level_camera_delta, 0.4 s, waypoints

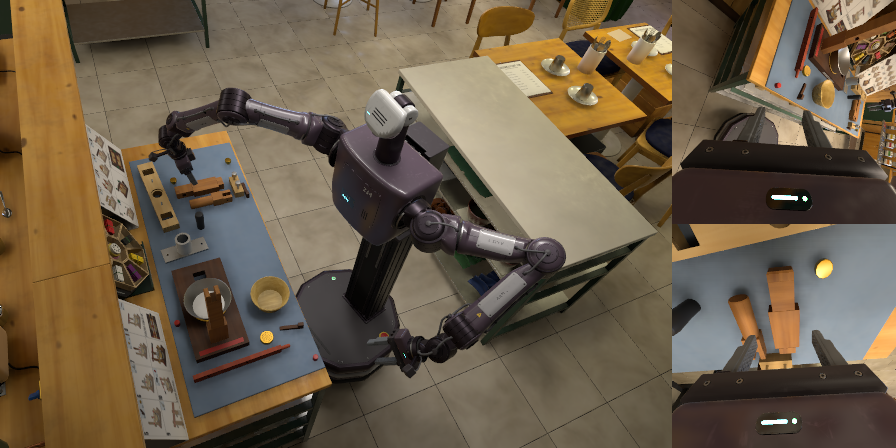R -372 1377 1242, 24 97 11, -41 0 91, 78. L 286 1279 532, -69 70 19, -48 -64 60, 52. Base. Camera 1490, 11 79 61, 99 -13 0

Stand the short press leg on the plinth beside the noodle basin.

R513588507499500500500 L500500500 B500500500
